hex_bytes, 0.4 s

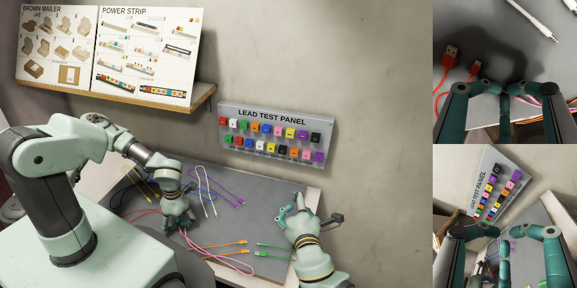R 189 615 595, 4 12 99, 0 99 -12, 18, tips 0 -17 132, 15 9 132, -15 9 132. L -172 784 673, 0 100 0, 98 0 -18, 12, tips 0 13 131, 13 -7 133, -13 -8 132. Base. Camera 799, -3 56 83, 100 6 0

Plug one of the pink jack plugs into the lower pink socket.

800800800800800800DDC80080080080080080080080080080080080A800800800FBF8007B37FD7BE82A807847823805800800800
